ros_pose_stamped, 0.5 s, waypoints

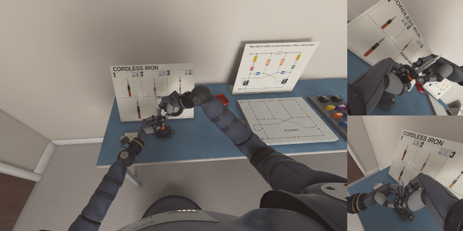R 500 -8 150, -21 50 -84, 93 36 -1, 9, tips 14 29 124, 16 62 125, 6 44 65, -10 41 58, -21 40 53. L 498 -7 110, 27 -96 0, -96 -27 0, 15, tips 16 -31 124, 23 -61 125, 4 -62 125, -12 -65 120, -27 -60 109. Base. Head -8 53. Camera 125 -12 640, 60 -8 -80, -14 -99 0
right_pose: {position: {x: 0.5004, y: -0.0079, z: 0.1499}, orientation: {x: -0.543, y: -0.792, z: -0.152, w: 0.234}}
right_gripper: {position: 0.0089}
right_thumb: {thumb_x: 0.0140, thumb_y: 0.0291, thumb_z: 0.1240}
right_index: {index_x: 0.0158, index_y: 0.0623, index_z: 0.1252}
right_middle: {middle_x: 0.0065, middle_y: 0.0437, middle_z: 0.0655}
right_ring: {ring_x: -0.0097, ring_y: 0.0408, ring_z: 0.0576}
right_little: {little_x: -0.0214, little_y: 0.0403, little_z: 0.0526}
left_pose: {position: {x: 0.4979, y: -0.0070, z: 0.1101}, orientation: {x: 0.564, y: -0.428, z: 0.562, w: 0.428}}
left_gripper: {position: 0.0151}
left_thumb: {thumb_x: 0.0159, thumb_y: -0.0314, thumb_z: 0.1244}
left_index: {index_x: 0.0231, index_y: -0.0606, index_z: 0.1252}
left_middle: {middle_x: 0.0041, middle_y: -0.0625, middle_z: 0.1250}
left_ring: {ring_x: -0.0120, ring_y: -0.0648, ring_z: 0.1204}
left_little: {little_x: -0.0270, little_y: -0.0602, little_z: 0.1091}
base: {forward: 0.0000, left: 0.0000, turn_left: 0.000}
head: {pan: -0.142, tilt: 0.920}

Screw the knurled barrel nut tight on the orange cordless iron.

right_pose: {position: {x: 0.4974, y: -0.0074, z: 0.1500}, orientation: {x: -0.674, y: -0.685, z: -0.197, w: 0.195}}
right_gripper: {position: 0.0000}
right_thumb: {thumb_x: 0.0187, thumb_y: 0.0532, thumb_z: 0.1149}
right_index: {index_x: 0.0196, index_y: 0.0386, index_z: 0.1154}
right_middle: {middle_x: 0.0065, middle_y: 0.0442, middle_z: 0.0634}
right_ring: {ring_x: -0.0097, ring_y: 0.0414, ring_z: 0.0568}
right_little: {little_x: -0.0212, little_y: 0.0406, little_z: 0.0520}
left_pose: {position: {x: 0.4966, y: -0.0032, z: 0.1110}, orientation: {x: 0.565, y: -0.426, z: 0.562, w: 0.429}}
left_gripper: {position: 0.0005}
left_thumb: {thumb_x: 0.0171, thumb_y: -0.0595, thumb_z: 0.1134}
left_index: {index_x: 0.0204, index_y: -0.0415, index_z: 0.1171}
left_middle: {middle_x: 0.0053, middle_y: -0.0558, middle_z: 0.1218}
left_ring: {ring_x: -0.0118, ring_y: -0.0611, ring_z: 0.1193}
left_little: {little_x: -0.0267, little_y: -0.0579, little_z: 0.1087}
base: {forward: 0.0000, left: 0.0000, turn_left: 0.001}
head: {pan: -0.141, tilt: 0.918}
